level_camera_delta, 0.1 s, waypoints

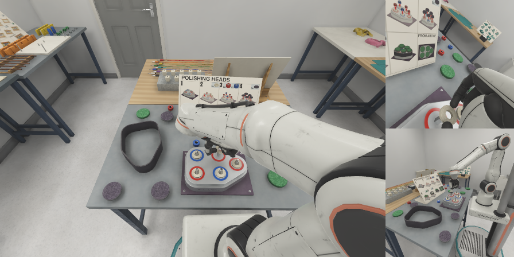R 120 598 401, 0 100 0, 95 0 30, 18, tips 24 39 154, 24 94 156, 9 63 92, -15 60 82, -31 58 74. Base. Camera 713, 0 75 66, 100 0 0

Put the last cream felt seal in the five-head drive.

R500508501500500500497t500502499i500497499m500500504r500499503l501499503 B500500500
